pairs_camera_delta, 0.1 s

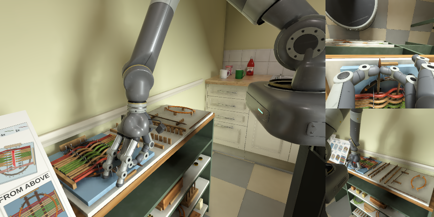R -87 179 571, -4 98 20, -58 14 -80, 0, tips 0 -13 158, 30 95 176, 0 9 161, -30 95 176. Base. Camera 390, -4 -95 -31

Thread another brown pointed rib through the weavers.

position x=-3 y=+0 z=+2 rotation rx=+0.0 ry=+0.1 rz=+0.2 thumb thumb_x=+0 thumb_y=+9 thumb_z=-5 index index_x=+0 index_y=+0 index_z=+0 middle middle_x=+0 middle_y=-14 middle_z=-8 ring ring_x=+0 ring_y=+0 ring_z=+0 | base forward=+0 left=+0 turn_left=+0.0
